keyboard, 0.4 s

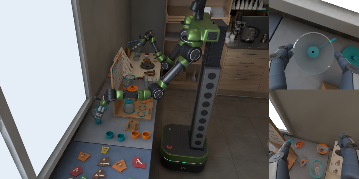R -39 678 1914, -91 34 -25, -27 0 96, 126, tips 0 -75 146, 12 74 147, -12 74 147. L -289 973 1264, -49 87 -6, -11 1 99, 112, tips 0 64 146, 12 -65 147, -12 -65 147. Base. Camera 1075, 0 52 85, 100 1 0

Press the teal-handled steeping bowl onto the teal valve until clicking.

L> a1 f2 x3 thumb 0 -5 0 index 0 4 0 middle 0 4 0
